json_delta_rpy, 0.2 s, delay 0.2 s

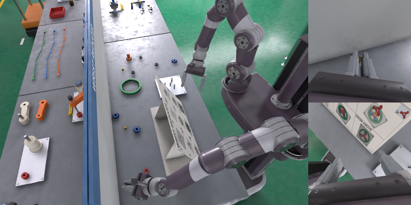R 229 -320 137, 37 37 -85, 71 -71 0, 94. L 734 18 54, 65 -51 -57, -62 -79 0, 13. Base. Camera 693 340 974, -21 -60 -77, -92 38 -4

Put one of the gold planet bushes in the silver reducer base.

{"left": {"position": {"x": -37.2, "y": 19.7, "z": 22.7}, "rotation": {"roll": 0.8, "pitch": 0.6, "yaw": -3.5}, "grip": 0.00}}
